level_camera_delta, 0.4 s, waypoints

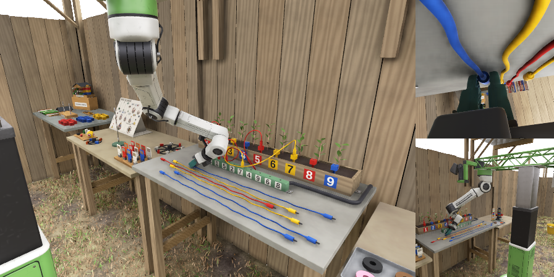R -84 519 1193, -58 62 53, -67 0 -74, 14. Base. Camera 538, 0 30 95, 100 2 0

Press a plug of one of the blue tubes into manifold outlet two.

R500496500500500500487 B500500500
